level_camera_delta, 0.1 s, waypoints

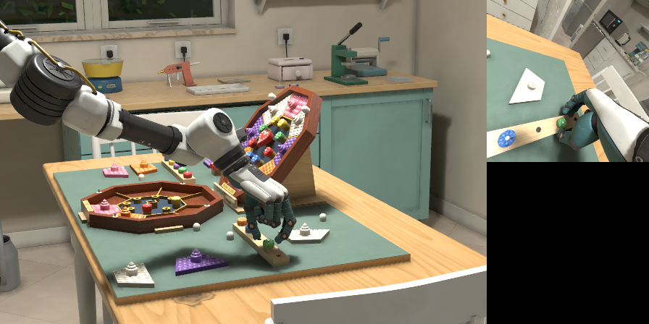R 38 494 1461, 0 100 0, 94 0 -35, 30, tips 15 24 124, 23 68 126, 7 69 125, -10 40 66, -21 39 60. Base. Camera 1331, 0 24 97, 100 2 0

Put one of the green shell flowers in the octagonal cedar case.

R500512500500500500488t500506500i500492500m500493500r500500500l500500500 B500500500
